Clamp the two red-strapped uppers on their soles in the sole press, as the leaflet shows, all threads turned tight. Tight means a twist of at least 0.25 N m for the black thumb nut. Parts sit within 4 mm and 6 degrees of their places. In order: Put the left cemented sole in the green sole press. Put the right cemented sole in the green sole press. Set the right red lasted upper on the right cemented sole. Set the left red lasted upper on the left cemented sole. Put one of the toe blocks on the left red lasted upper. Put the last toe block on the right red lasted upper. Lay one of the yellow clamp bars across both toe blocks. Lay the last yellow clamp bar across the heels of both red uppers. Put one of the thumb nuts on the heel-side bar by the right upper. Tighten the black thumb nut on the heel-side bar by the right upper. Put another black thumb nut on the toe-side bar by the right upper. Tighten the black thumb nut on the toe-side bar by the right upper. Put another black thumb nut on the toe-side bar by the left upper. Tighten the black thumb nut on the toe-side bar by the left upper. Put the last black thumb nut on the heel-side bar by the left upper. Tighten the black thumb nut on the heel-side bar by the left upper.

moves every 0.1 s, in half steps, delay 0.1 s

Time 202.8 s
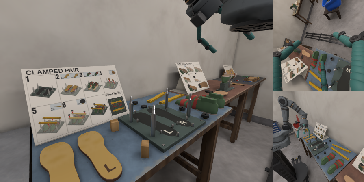C515 R588484372580560510503513401128e540399322

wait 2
Re493506493
hold
Re488510488
hold
Re491510488
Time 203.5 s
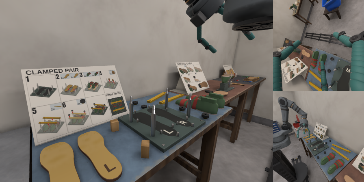C515 R588484372579560510503513401128e538401320

Re491514485
hold
Re497516486
hold
Re498516487
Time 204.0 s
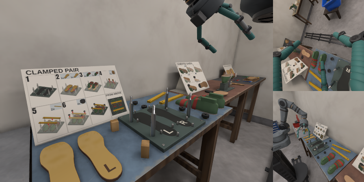C515 R588484372579560510503513401128e537405317

R496500500501498503469
R484502495504496509500
R467506492506494520500
R447510486511488532500
R430514480514484542500
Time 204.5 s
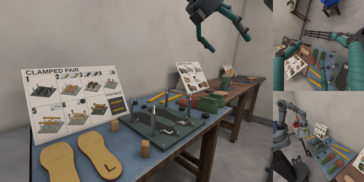C515 R583485371572568515505517402110e538403307

R417516475516480547500
R408518474516478550500
R399522473519476549500
R395524473520474548500e528492409
R391526471519472545500
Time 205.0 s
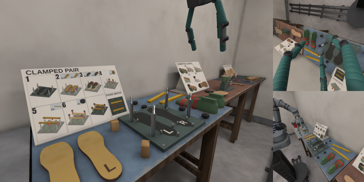C515 R559490364532586540513537408097e544397282

R393526467518470539500
R393528472516470535500
R393534472514468530500
R393538467510464525500
R393540465506460518500
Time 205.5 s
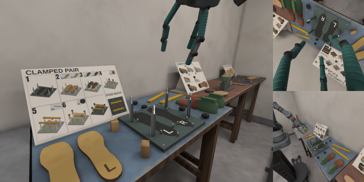C515 R530497357490582557523558421097e548397273

R395546464501456510500
R395552464499450502500
R395558464500442493500
R400560464502438485500
R407562464508436479500
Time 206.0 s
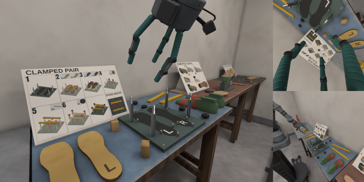C515 R503509348465581548554559440097e541402283

R412566467516434474500e441538543
R417572470521436473500e431546540
R420578474527440475500e421554536
R427584474530444478500e413560538
R440590480532452482500e409572541
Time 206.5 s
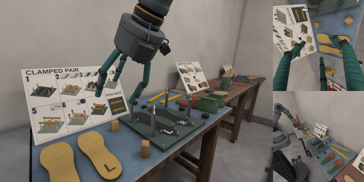C515 R480528341459582540588548492097e522415294

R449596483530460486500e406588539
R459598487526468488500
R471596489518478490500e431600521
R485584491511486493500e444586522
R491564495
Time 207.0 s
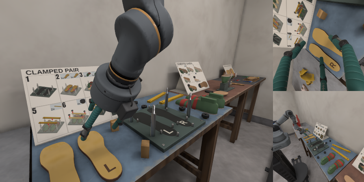C515 R468553337456577546590534529097e502439301

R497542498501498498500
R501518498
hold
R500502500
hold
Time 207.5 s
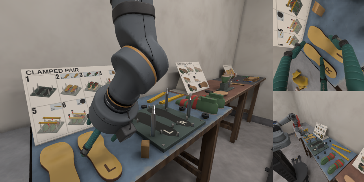C515 R468560337456577546590532531097e500444303

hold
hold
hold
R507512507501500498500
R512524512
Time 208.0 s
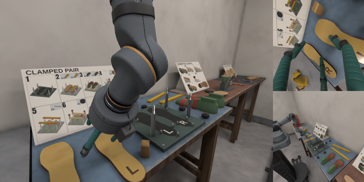C515 R468561337457577546590532531097e500445303

R501534517
R490538520
R485532517
R488522512
R490516505
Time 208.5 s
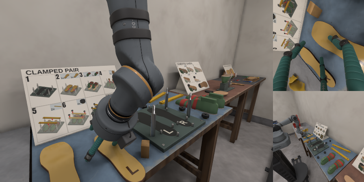C515 R468569342458578547590530530096e497453307

R492512502
hold
hold
R500488500
R507474500
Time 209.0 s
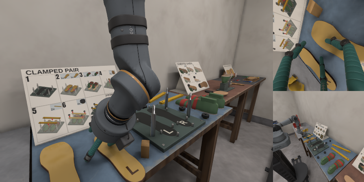C515 R467570342457578547590531531094e498453308

R533468497499502502500
R554476493
R551504494501500503500
R537532497501500503500
R520538498
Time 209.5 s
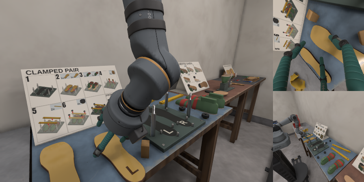C515 R477566341457577547590532530097e504452312

R508528498
R503514499
R501512498
hold
hold
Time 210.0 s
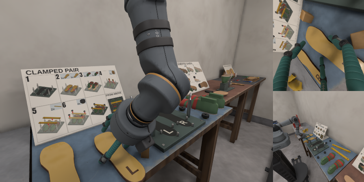C515 R478570341456576547589533531097e504455313

R501512498498500499490
R501512498498500499490
R501512498498500499490
R501512498497502501468
R495512497499500502500
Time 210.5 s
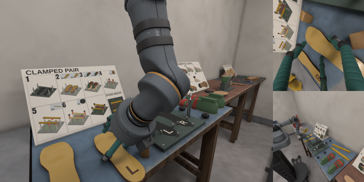C515 R479570341457577547590532530087e504455313

R492512498
hold
hold
hold
hold
